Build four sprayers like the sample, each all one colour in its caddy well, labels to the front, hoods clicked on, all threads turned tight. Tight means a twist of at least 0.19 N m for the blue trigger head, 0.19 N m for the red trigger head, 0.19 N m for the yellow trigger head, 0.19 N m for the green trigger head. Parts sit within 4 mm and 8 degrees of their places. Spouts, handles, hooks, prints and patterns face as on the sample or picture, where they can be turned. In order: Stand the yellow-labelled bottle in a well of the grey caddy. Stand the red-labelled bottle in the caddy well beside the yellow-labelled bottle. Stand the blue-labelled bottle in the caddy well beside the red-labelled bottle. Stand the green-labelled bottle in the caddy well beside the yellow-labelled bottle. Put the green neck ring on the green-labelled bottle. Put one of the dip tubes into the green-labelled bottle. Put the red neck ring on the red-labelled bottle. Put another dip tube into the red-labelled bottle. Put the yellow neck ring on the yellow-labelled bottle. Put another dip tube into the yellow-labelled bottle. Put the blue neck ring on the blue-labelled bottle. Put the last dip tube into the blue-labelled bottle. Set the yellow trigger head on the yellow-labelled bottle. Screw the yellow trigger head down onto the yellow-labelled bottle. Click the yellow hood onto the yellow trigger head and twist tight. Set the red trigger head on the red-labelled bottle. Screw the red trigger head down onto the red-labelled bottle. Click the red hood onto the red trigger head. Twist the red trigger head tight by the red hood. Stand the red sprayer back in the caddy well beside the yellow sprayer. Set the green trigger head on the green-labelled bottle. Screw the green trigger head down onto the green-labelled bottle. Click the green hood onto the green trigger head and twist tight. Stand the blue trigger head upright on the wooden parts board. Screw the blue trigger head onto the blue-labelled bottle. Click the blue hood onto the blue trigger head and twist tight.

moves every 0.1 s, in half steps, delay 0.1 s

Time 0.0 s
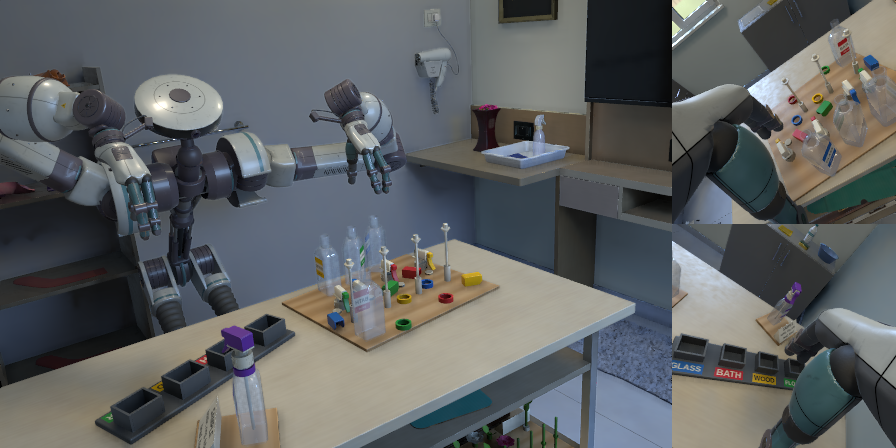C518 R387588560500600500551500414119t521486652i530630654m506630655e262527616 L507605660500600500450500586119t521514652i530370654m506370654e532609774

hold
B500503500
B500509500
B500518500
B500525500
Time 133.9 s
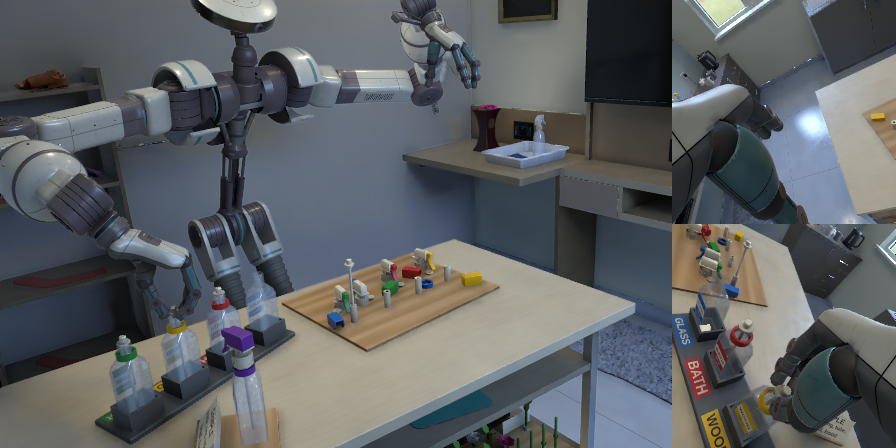C518 R409617510502600500600498503013t521539653i534572655m509572654e311547589 L572546692500600500433500574119t521514652i530370654m506370654e570558803

Rt500502500i500499500m500499500
Rt500499500i500501500m500501500
hold
R500500500500498500500i500501500m500501500
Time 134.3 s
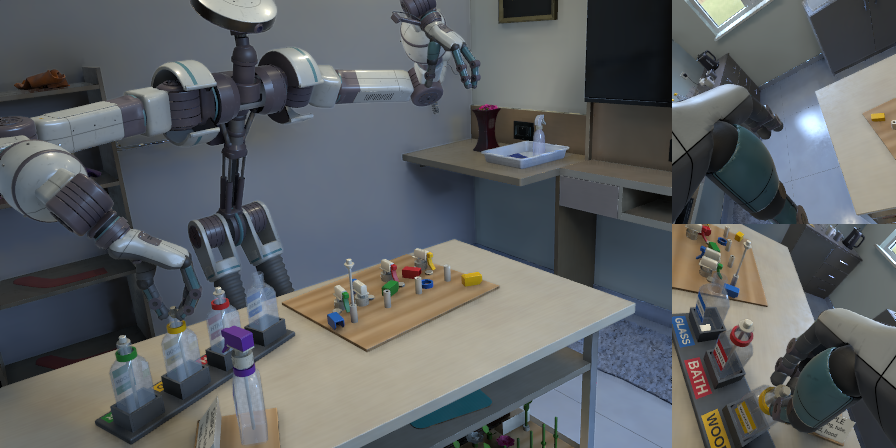C518 R409617510502600500600498503015t521538654i534573655m509573655e311547589 L572546692500600500433500574119t521514652i530370654m506370654e570558803

R500496500t500499500i500501500m500501500
R500476500t500497500i500503500m500503500
R502450500t501493500i500509500m500510500
R508426504t501491500i500511500m500512500e496482502
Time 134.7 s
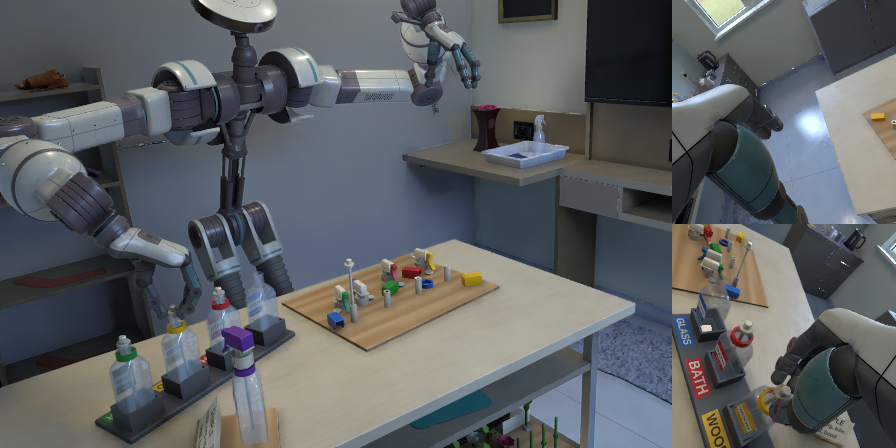C518 R409615510502600500600498504019t521536653i534575655m509575654e311546589 L572546692500600500433500574119t521514652i530370654m506370654e570558803

R518416512500502500500t500490500i500512500m500512500
R541422531500504500500t500492500i500509500m500508500
R567444550500508500500t500496500
R590466564500510500500t500499500
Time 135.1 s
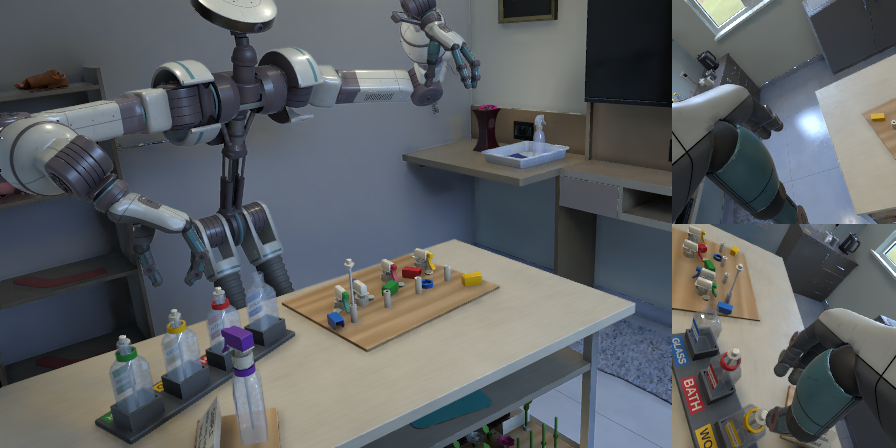C518 R413599513502600500600498503044t521525653i534589655m509589654e311543589 L572546692500600500433500574119t521514652i530370654m506370654e570558803

R604486575500512500500t500501500
R612504581502514500500
R612514581502514500500e531496479
R610522579500512498500e539494475
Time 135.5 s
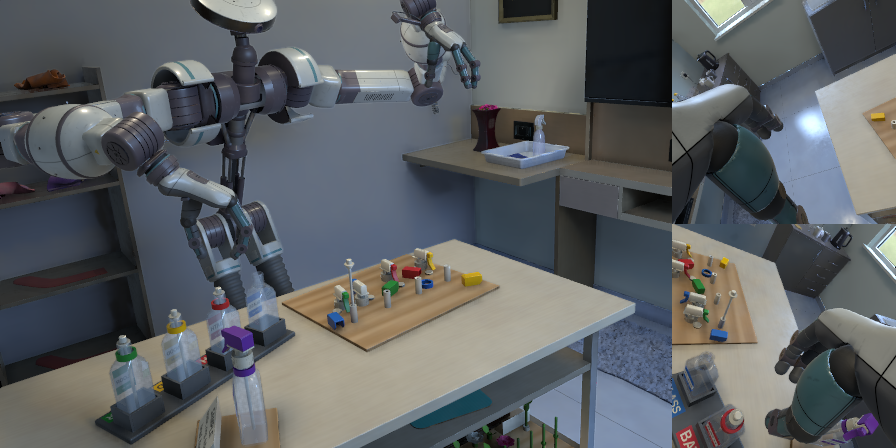C518 R434595528501600500600499494046t521525653i534591655m509591655e314543587 L572546692500600500433500574119t522514652i530370654m506370654e570558803

R608524579500512498500e547496471
R606532579500512500500e555502467
R606536577500512500500e561504466
R608538577500512498500e571504464
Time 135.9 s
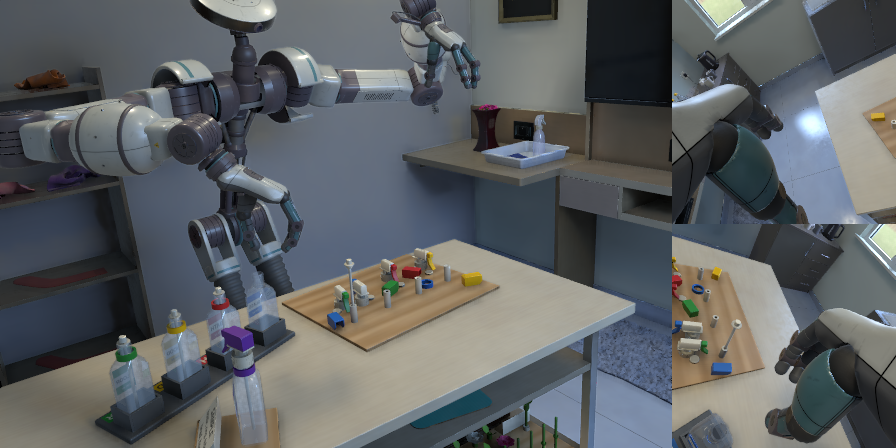C518 R457601545500600501599500485046t521525653i534591655m509591655e324542580 L572546692500600500433500574119t522514652i530370654m506370654e570558803

R606542577500512498500e579506464
R604544577500512498500e587510464
R604546577500512498500e593514466
R604550577500512500500e603520469
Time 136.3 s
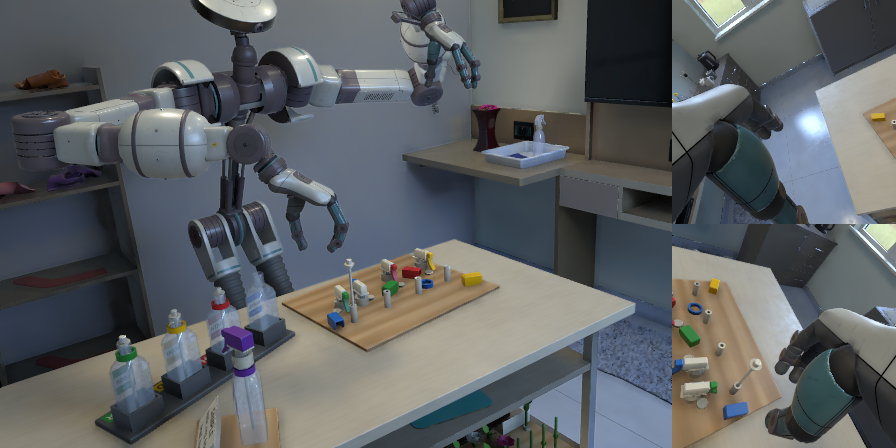C518 R479609561501600501597500476046t521525653i534591655m509591655e341544573 L572546692500600500433500574119t521514652i530370654m506370654e570558803

R604550573498512500500e611522473
R602556573498512500500e615528477
R600558573500512498500e616536483
R600560573500512498500e620542491
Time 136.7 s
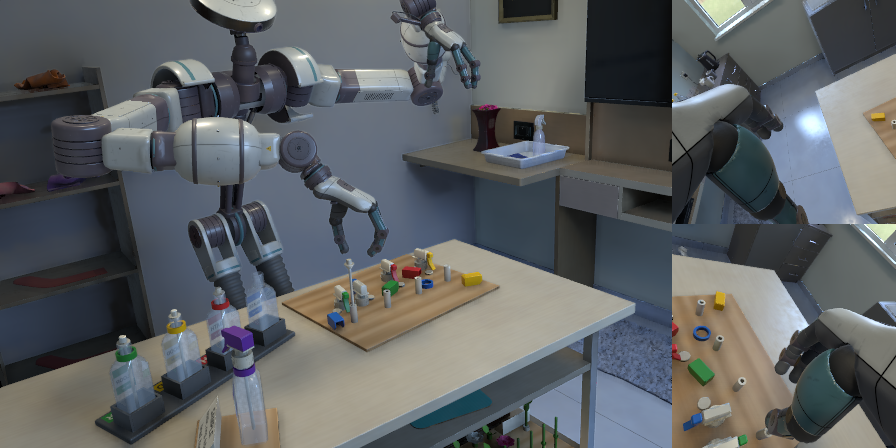C518 R501619577500600501595500468046t521525653i534591655m509591655e364548567 L572546692500600500433500574119t521514652i530370654m506370654e570558803

R598562570498512500500e622546499
R596566570498512500500e624550507
R594572568500512500500e620554515
R585572560500510500500e608554521
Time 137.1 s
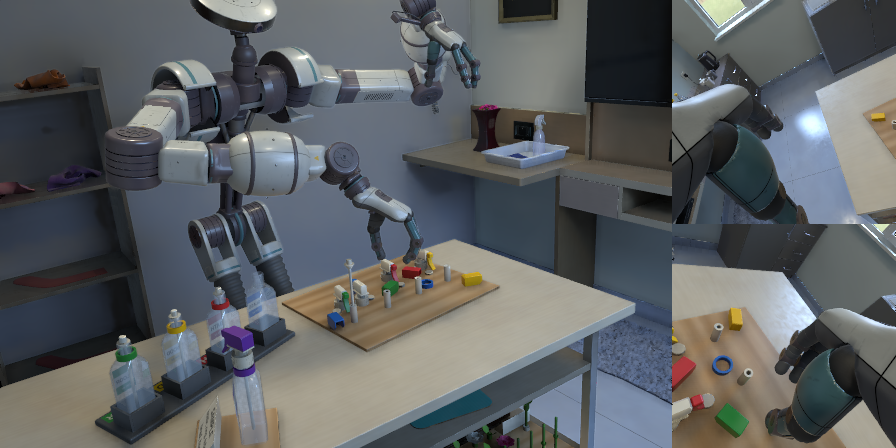C518 R522632591500600501592500460046t521525653i534591655m509591655e389557566 L572546692500600500433500574119t522514652i530370654m506370654e570558803

R573568550498508498500e591550522
R551562537498506498500
R531548523498504500500
R516524508
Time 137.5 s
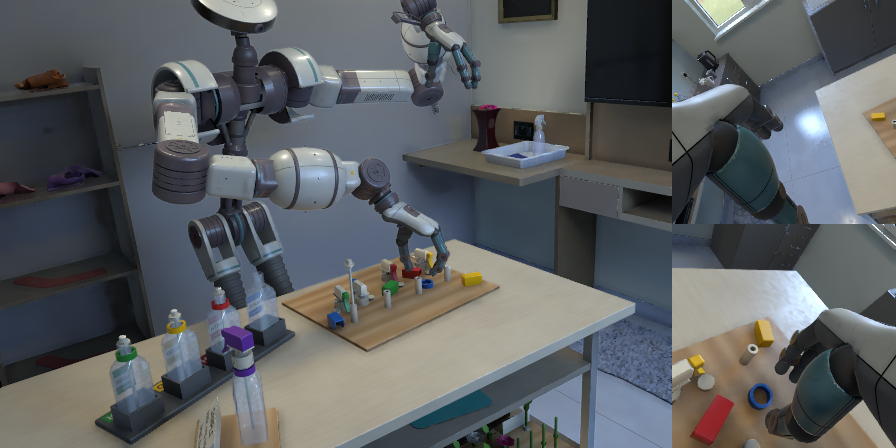C518 R537646603500600501589501454046t521525653i534591655m509591655e409567571 L572546692500600501433499574119t521514652i530370654m506370654e570559803

hold
hold
hold
R500502498
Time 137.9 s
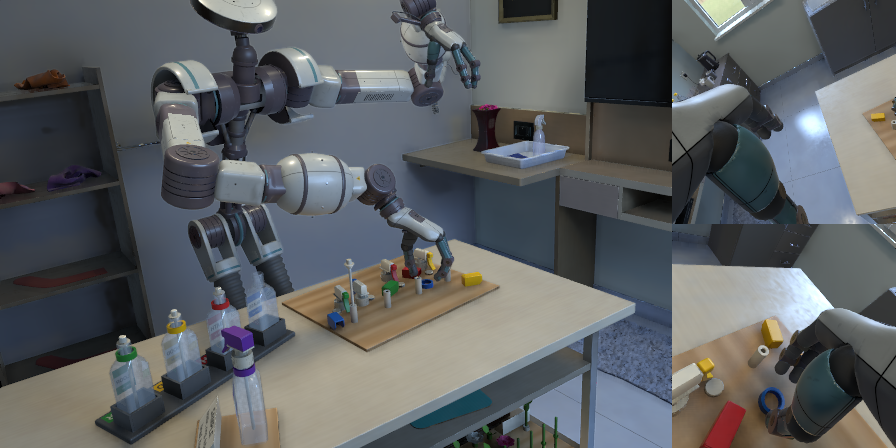C518 R539649604500600500589500454046t521525653i534591655m509591655e412570572 L572546692500600500433500574119t521514652i530370654m506370654e570558803

hold
R500502498
hold
hold
hold
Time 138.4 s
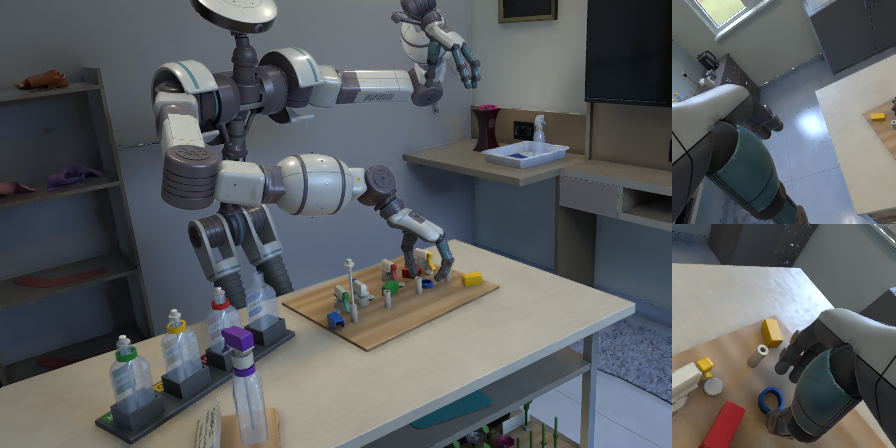C518 R539650604500600500589500454046t521525653i534591655m509591655e412570572 L572546692500600500433500574119t521514652i530370654m506370654e570559803

R498510502
R496520504
R496526504502502500500
R498522502
R498516502500500498500
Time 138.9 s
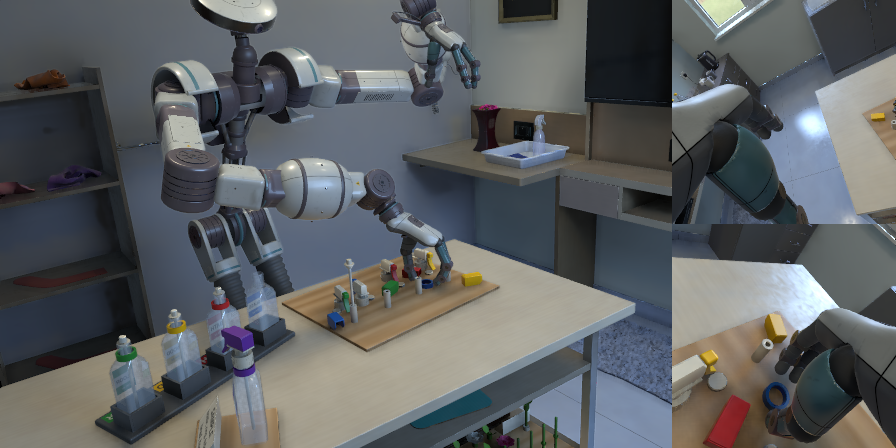C518 R538653604500600501588501453046t521525653i534591655m509591655e411572572 L572546692500600500433500574119t521514652i530370654m506370654e570559803

R498510502
hold
R500504500
hold
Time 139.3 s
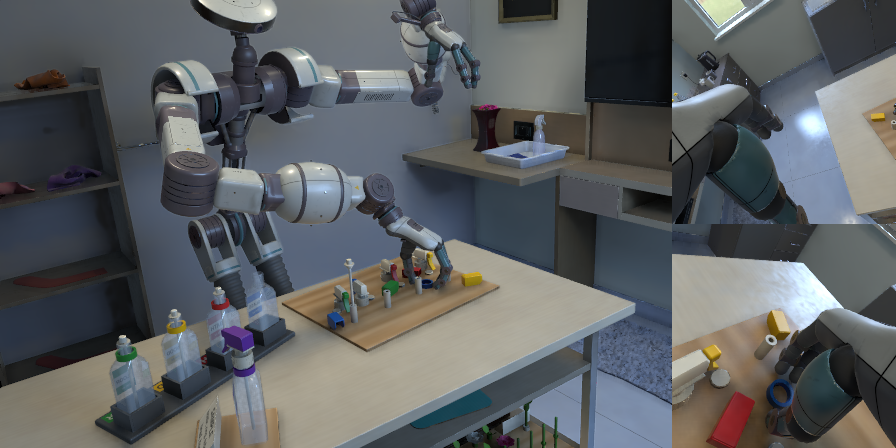C518 R538655605501600501588500453046t521525653i534591655m509591655e411574573 L572546692500600500433500574119t521514652i530370654m506370654e570558803

hold
R500502500t500504500i500496500m500496500
R500500500t500507500i500492500m500493500
Rt500511500i500490500m500490500
Rt501512500i500494500m500493500
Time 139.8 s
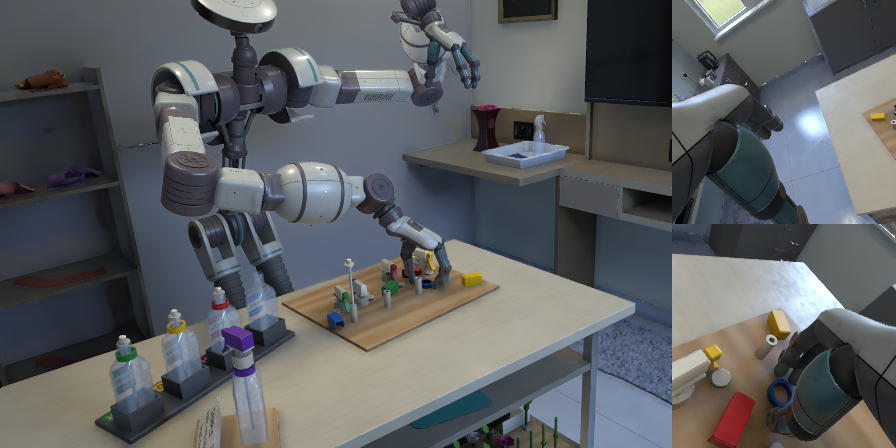C518 R538655605501600501588500453036t521529654i534585655m509586655e411574573 L572546692500600500433500574119t521514652i530370654m506370654e570559803

Rt500505500i500494500m500495500
R500502498t501502499i500498499m500499499
Rt501505498i499497499m500498499
Ri499498499
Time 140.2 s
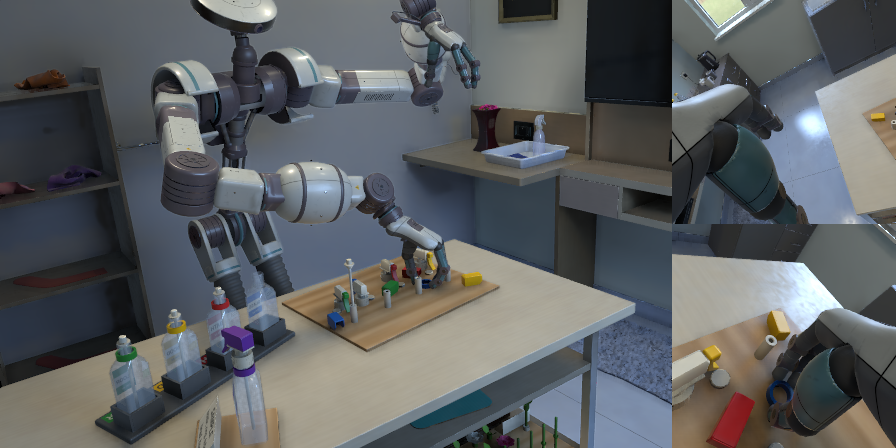C518 R538655605501600501588500453029t521532654i534581655m509582655e411574573 L572546692500600500433500574119t521514652i530370654m506370654e570559803

Rt500507499i499497500m500497500
Rm500497499
R500496500
R498478500e500480496
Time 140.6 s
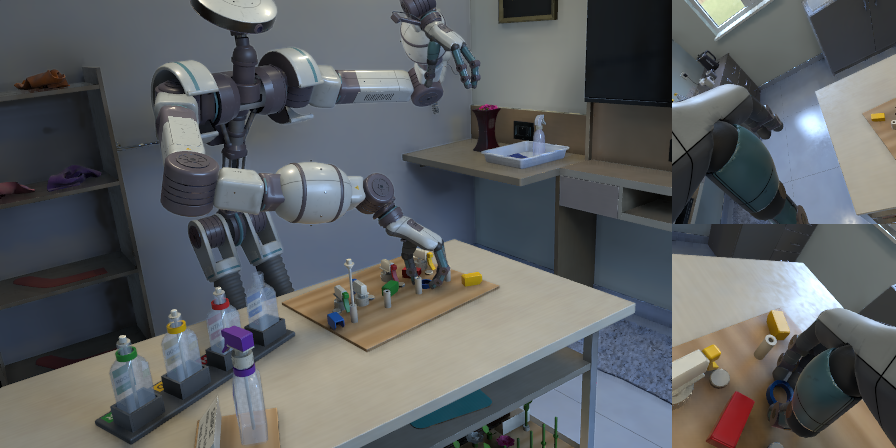C518 R538655605501600501588500453028t521532654i534581655m509581655e411574573 L572546692500600500433500574119t521514652i530370654m506370654e570559803

R494454496
R480428488500496500500
R460418481500492500500e451446479
R439412466500486500500
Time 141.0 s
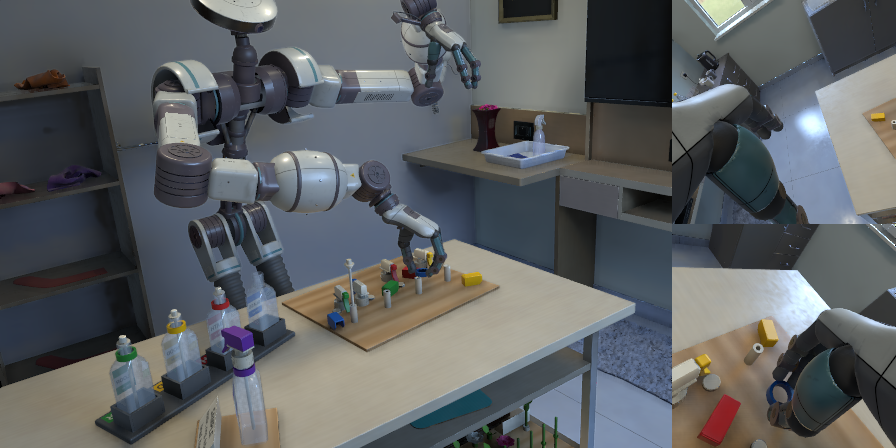C518 R535644603501600501589500455028t521532654i534581655m509581654e408568571 L572546692500600500433500574119t521514652i530370654m506370654e570558803

R421416458502482502500
R407426450502480502500
R403434448502480500500e378446489
R397444443502480500500e374450497
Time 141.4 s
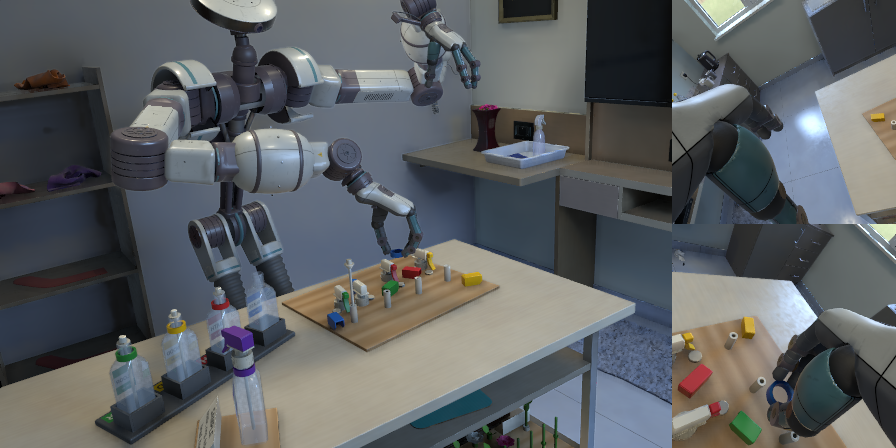C518 R519627594501600501594499466028t521532654i533581655m509581654e389556566 L572546692500600500433500574119t521514652i530370654m506370654e570558803

R395450443500478502500e374456505
R391458443500476502500e374466515
R391462441502476502500e375472523
R389468439502476502500e377480529
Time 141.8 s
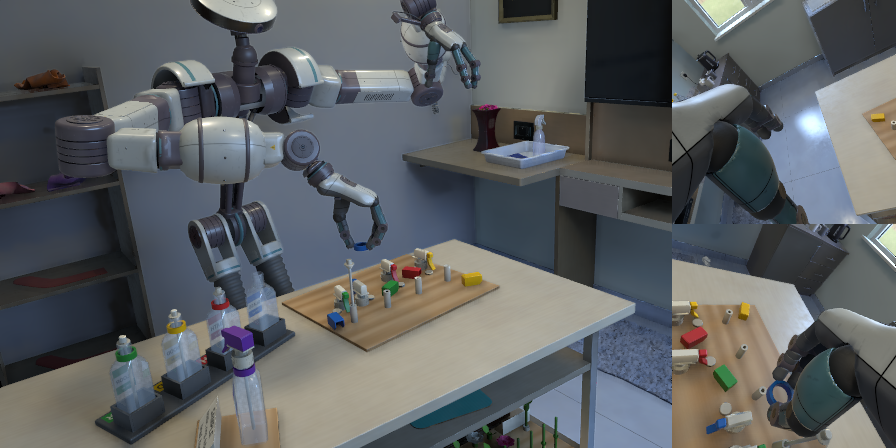C518 R497617583501600500598499482028t521532654i533581655m509581654e362547567 L572546692500600500433500574119t521514652i530370654m506370654e570558803

R389474439502476502500e383486533
R387480439502476500500e391492537
R387482439502478500500t499506499e397496541
R387488439502478502500e407500542
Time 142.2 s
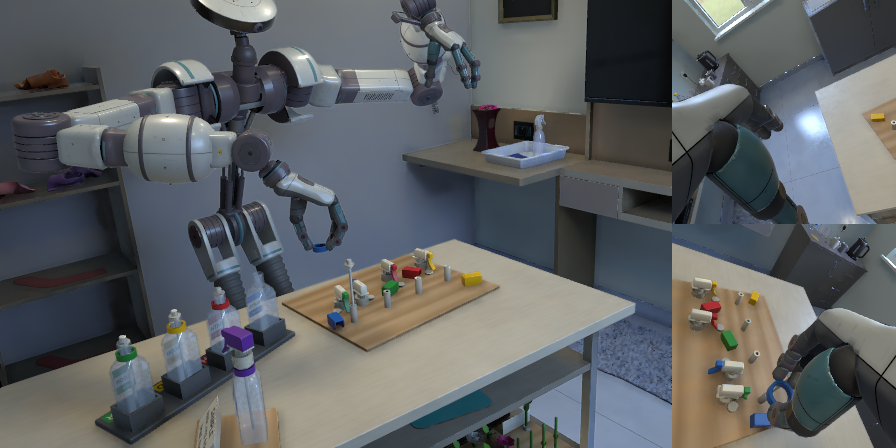C518 R474612571502600501600498499028t521532654i533581655m509581654e338544574 L572546692500600500433500574119t521514652i530370654m506370654e570558803

R389492439500476502500e423500540
R397504443500478502500e435506536
R411508450500480502500e447500531
R433520462502486502500
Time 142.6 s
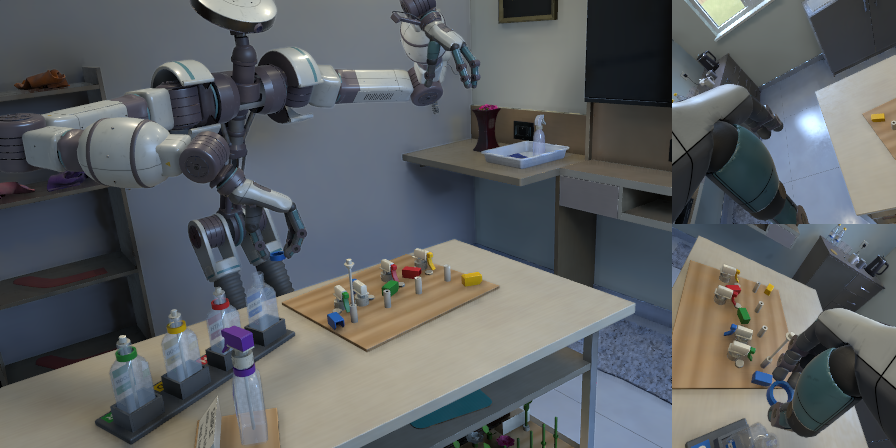C518 R452611559502600500599498515028t521532654i533581655m509581654e321545582 L572546692500600500433500574119t521514652i530370654m506370654e570558803

R457520473500490502500
R478516485
R492506496
hold
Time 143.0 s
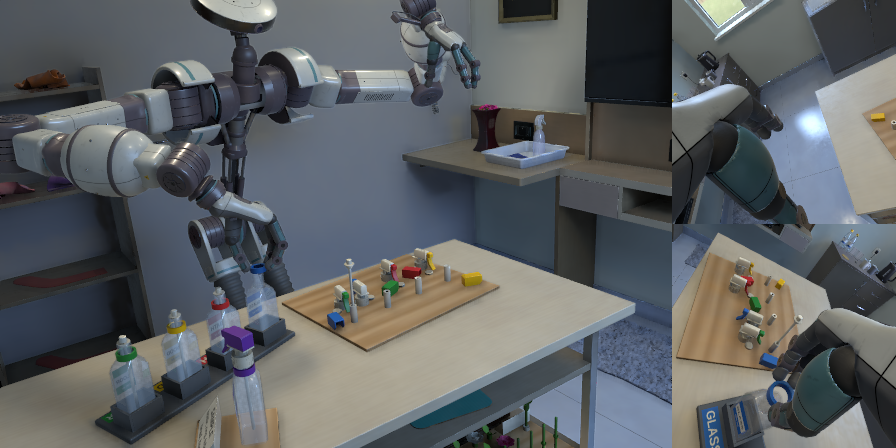C518 R444614554501600500598499521028t521532654i533581655m509581654e316545585 L572546692500600500433500574119t521514652i530370654m506370654e570558803

hold
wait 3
R500500502
hold
hold
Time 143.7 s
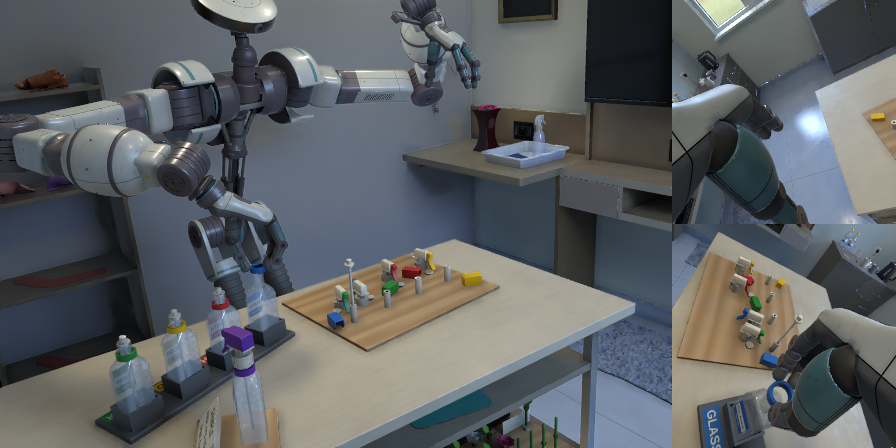C518 R444614554501600500598499521028t521532654i533581655m509581654e316545585 L572546692500600500433500574119t521514652i530370654m506370654e570558803

hold
R500502500502500502500
R500506498506500506500
R500510496508500508500
R500512496
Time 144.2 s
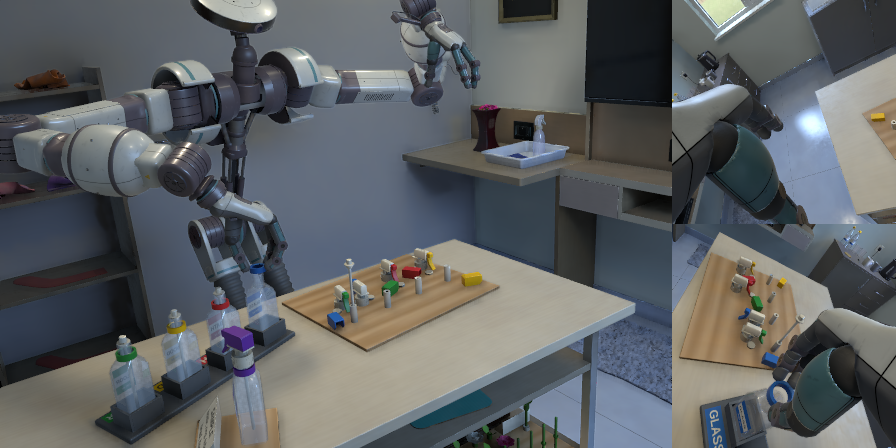C518 R444615555499600502598501521028t521532654i533581655m509581654e317545585 L572546692500600500433500574119t521514652i530370654m506370654e570558803

R498512498
R498512502
R500512502
R500512500
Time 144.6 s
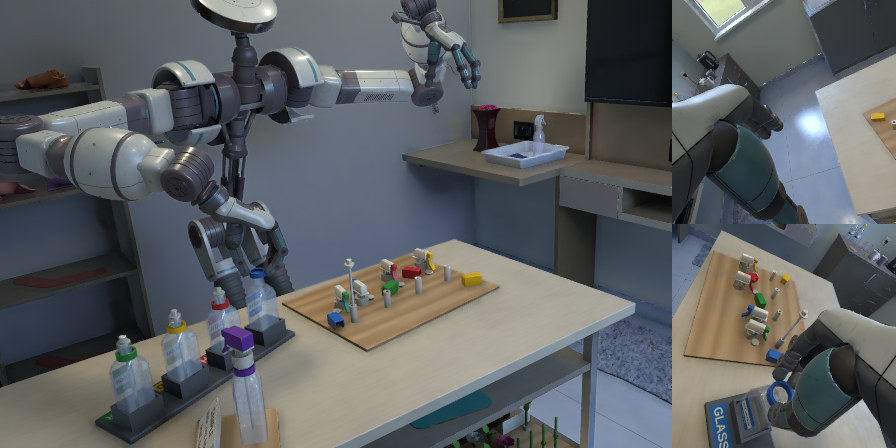C518 R443617554497600504598502521028t521532654i533581655m509581654e318546584 L572546692500600500433500574119t521514652i530370654m506370654e570558803

R500512500
R500512500
R500512500
R500512500
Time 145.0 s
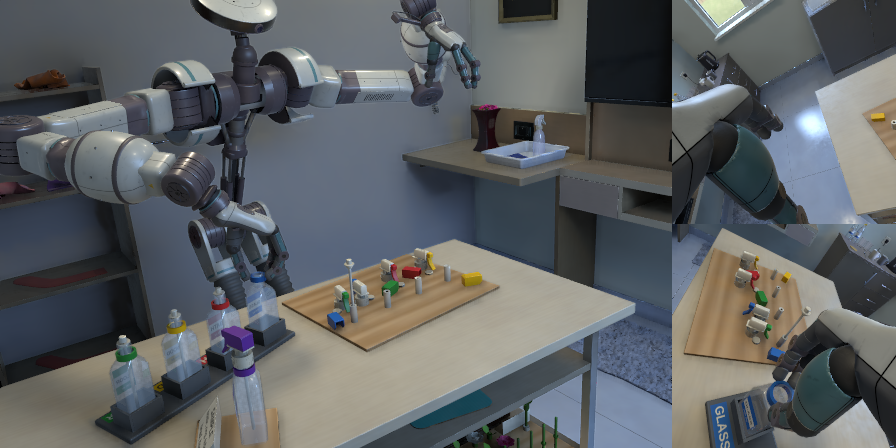C518 R443620554497600504598502521028t521532654i533581655m509581654e318546584 L572546692500600500433500574119t521514652i530370654m506370654e570558803

R500512500
R500512500
R500512500
R500512500
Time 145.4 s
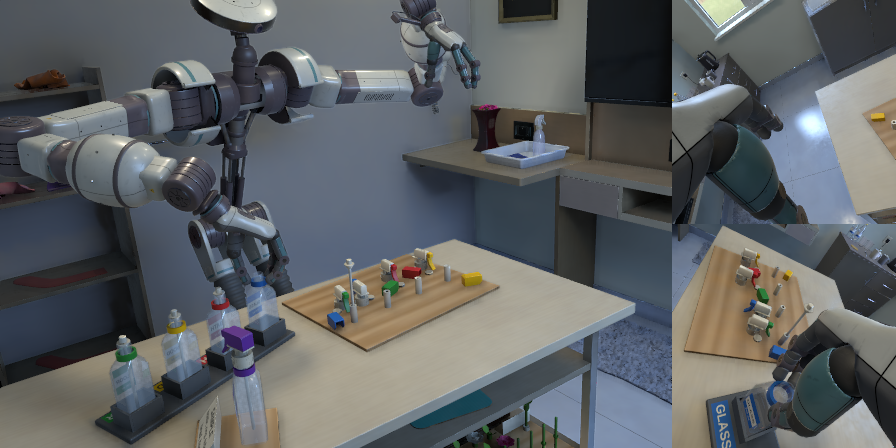C518 R443622554497600504598502521028t521532654i533581655m509581654e319547584 L572546692500600500433500574119t521514652i530370654m506370654e570558803

R500512500
R500498500
hold
hold
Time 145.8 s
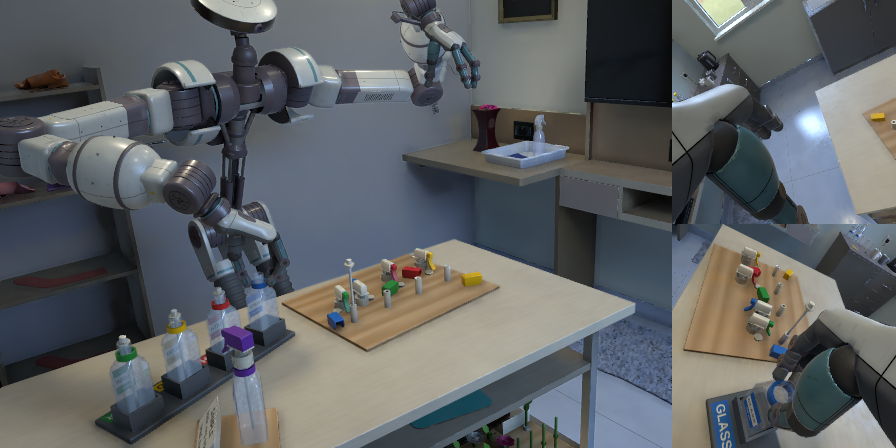C518 R444623554497600504598502521028t521532654i533580655m509581654e319547583 L572546692500600500433500574119t521514652i530370654m506370654e570559803

hold
hold
hold
Rt500503499i500498499m500499500
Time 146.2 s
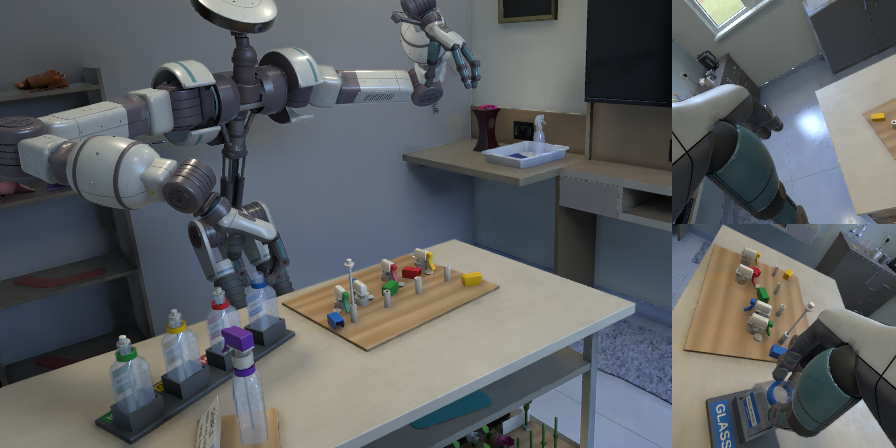C518 R444623554497600504598502521028t521532654i533581655m509581654e319547583 L572546692500600500433500574119t521514652i530370654m506370654e570558803

Rt500499500i500499500m500499500
Ri500501500m500501500
hold
R500500500500498500500t500499500i500502500m500502500
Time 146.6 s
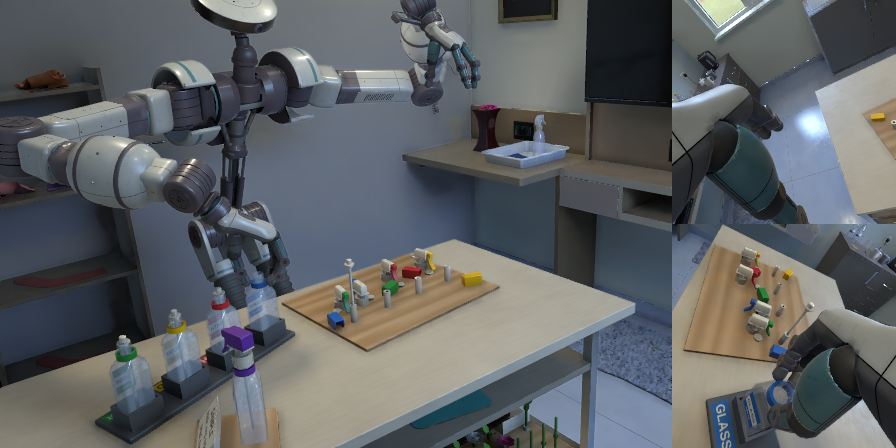C518 R444623554497600504598502521030t520531654i534581655m509581654e319547583 L572546692500600500433500574119t521514652i530370654m506370654e570558803

R500496500i500502500m500502500
R500476500t500495500i500505500m500505500
R500456500i500508500m500507500
R502446500t501497500i500506500m500505500
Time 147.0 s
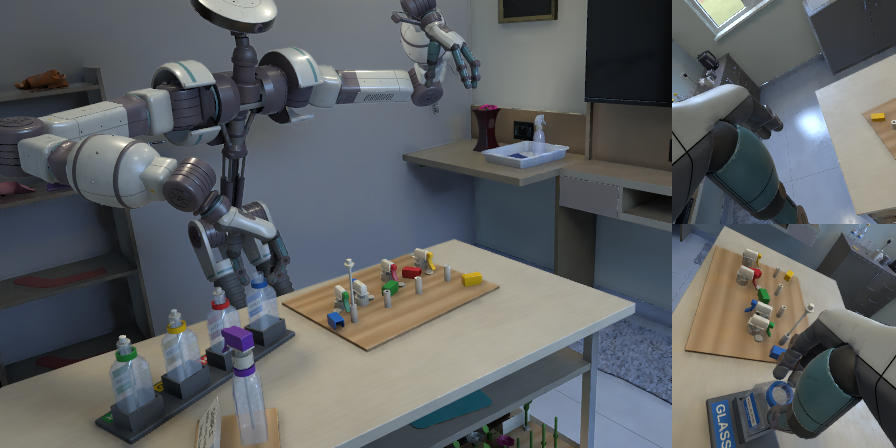C518 R443621554497600504598502522035t520529654i534584655m509584654e319547584 L572546692500600500433500574119t521514652i530370654m506370654e570559803

R510452502500502500500
R536470507500508500500i500500499
R564490514498514500500
R592502520498518498500e553496469
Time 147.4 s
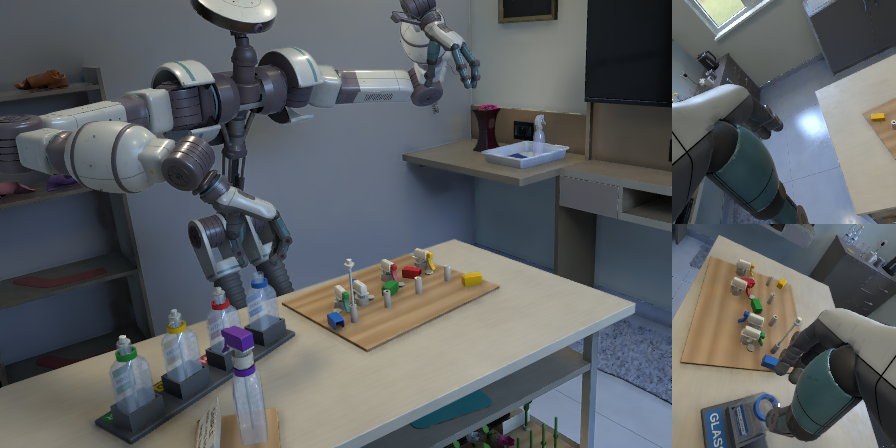C518 R446611555497600504598502519043t521526654i534590655m509589654e319545583 L572546692500600500433500574119t521514652i530370654m506370654e570558803

R611502525498522496500t500501499e567494464
R621502527496526496500e581494460
R623504529496526498500e589496460
R613504527496524496500e589498466
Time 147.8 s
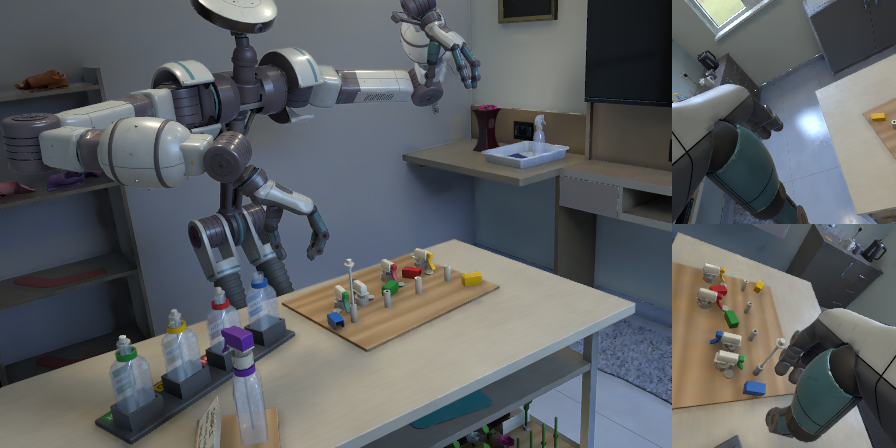C518 R468612560498600503600501504042t521527653i534589654m509589654e333544576 L572546692500600500433500574119t521514652i530370654m506370654e570559802

R599508523496520496500e581498472
R574514518496516496500
R552514511498512498500
R526506505498506498500
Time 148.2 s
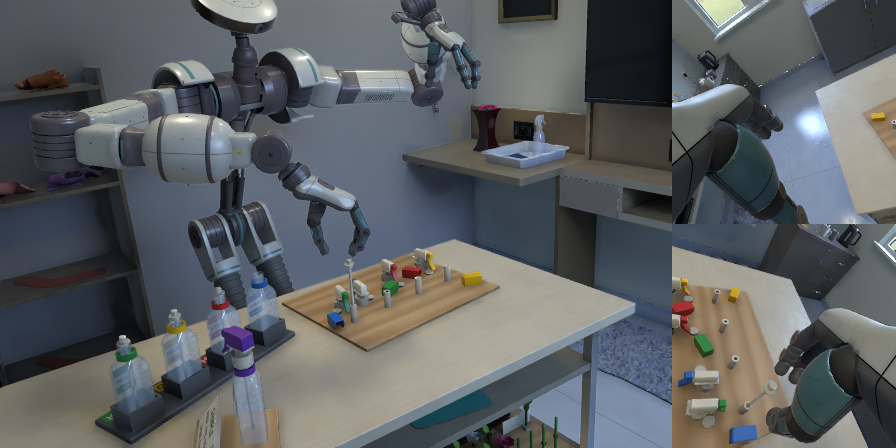C518 R489614564500600502599500489042t521527653i534589654m509589654e351544569 L572546692500600501433499574119t521514652i530370654m506370654e570559802

hold
hold
hold
R500514502m500498500
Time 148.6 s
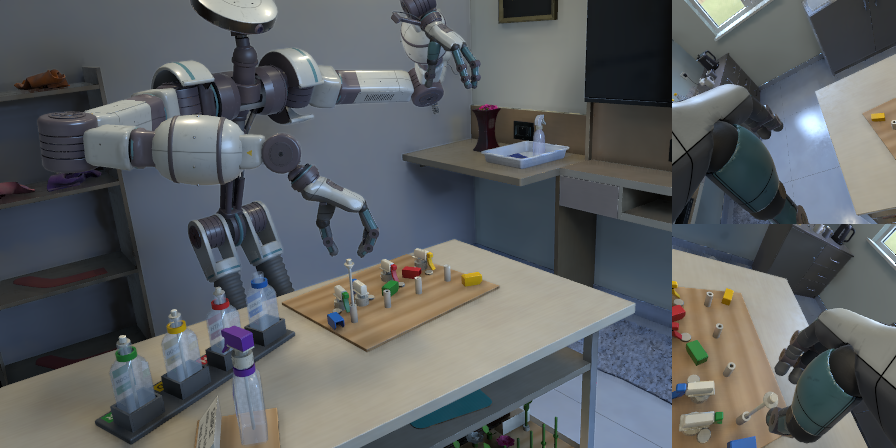C518 R492614565501600501599500486042t521527653i534589654m509589654e354545569 L572546692500600500433500574119t521514652i530370654m506370654e570559802

R500530502t500504500i500496500m500495500
R500536502
R500530500i500496500m500495500
R498522500t500503500i500496500m500495500
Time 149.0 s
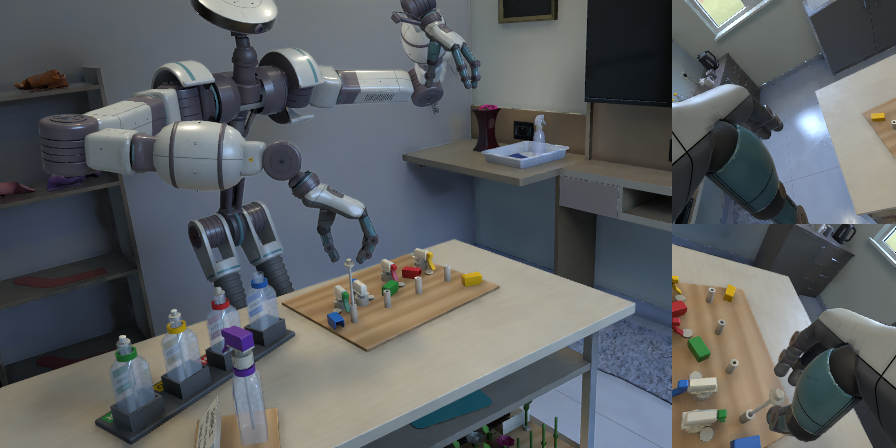C518 R492619565501600501599499486036t521530653i534586654m509585654e354547569 L572546692500600500433500574119t521514652i530370654m506370654e570559803

R498512500i500496500m500495500
Rt500503500i500496500m500495500
R500502500t500503500i500496500m500495500
Rt500503500i500496500m500495500
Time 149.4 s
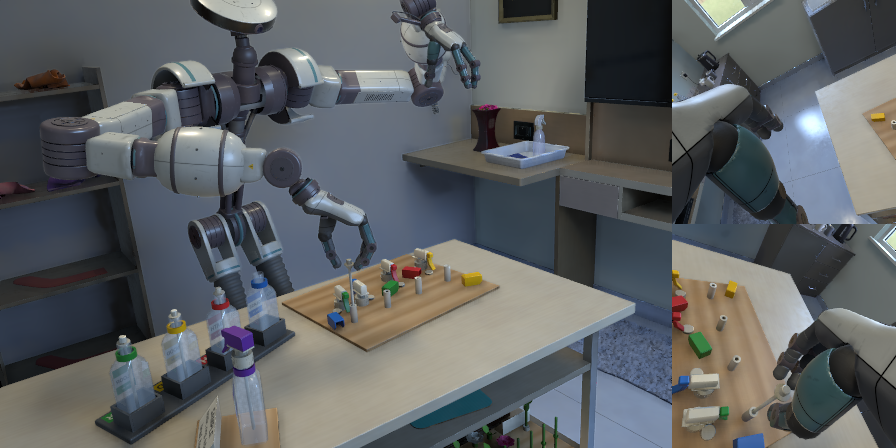C518 R492622565501600501599499486027t522533653i534582654m509579655e354548569 L572546692500600500433500574119t521514652i530370654m506370654e570559803

Rt500503500i500496500m500495500
Rt500504500i500496500m500495500
Rt500504500i500496500m500495500
Rt500499500i500496500m500499500
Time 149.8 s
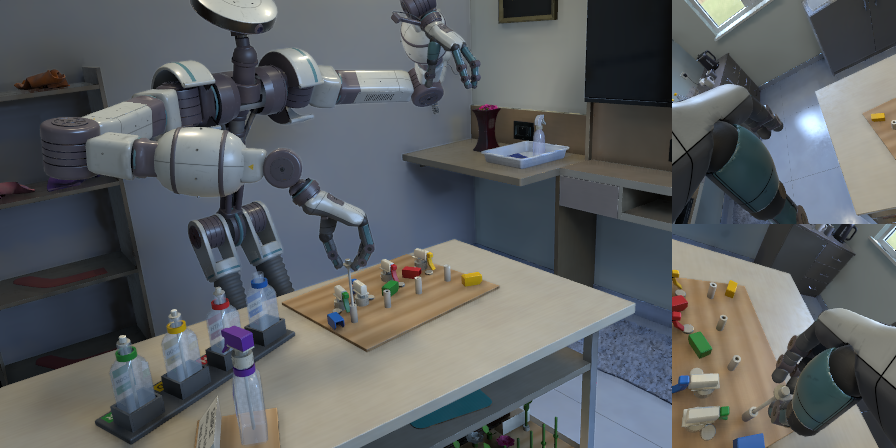C518 R492622565501600501599499486018t522536653i534576654m509573655e354548569 L572546692500600500433500574119t521514652i530370654m506370654e570559803

Ri500496500
Ri500496500
Ri500495500
Rt500503500i499500500m500498499
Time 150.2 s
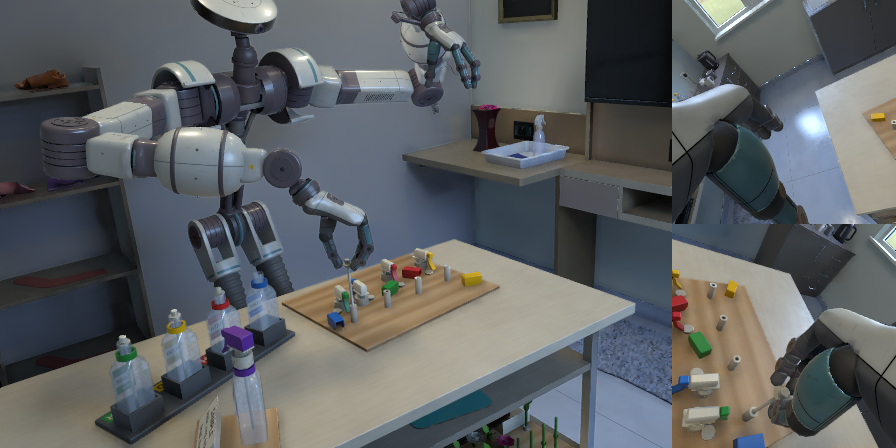C518 R492622565501600501599499486017t522535653i534572655m509572655e354548569 L572546692500600500433500574119t521514652i530370654m506370654e570559803

Rt500506499i499500499m499497499
hold
Ri500498499
hold
